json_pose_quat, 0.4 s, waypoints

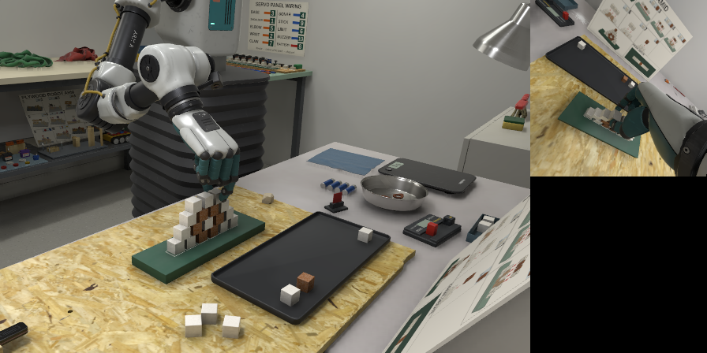R 516 -359 107, 1 0 -100, 99 15 1, 7, tips 15 31 124, 16 61 126, 7 45 62, -10 43 56, -22 41 51. Base. Camera 1059 -803 399, -65 67 -35, 70 71 6
{"arm": {"position": [0.516, -0.359, 0.107], "rotation": [0.003, 0.653, 0.757, 0.002], "gripper": 0.007, "thumb": [0.015, 0.031, 0.124], "index": [0.016, 0.061, 0.126], "middle": [0.007, 0.045, 0.062], "ring": [-0.010, 0.043, 0.056], "little": [-0.022, 0.041, 0.051]}, "base": [0.000, 0.000, 0.000]}

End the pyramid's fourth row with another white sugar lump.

{"arm": {"position": [0.516, -0.359, 0.110], "rotation": [0.002, 0.653, 0.757, 0.002], "gripper": 0.013, "thumb": [0.015, 0.027, 0.124], "index": [0.016, 0.066, 0.126], "little": [-0.021, 0.041, 0.051]}}
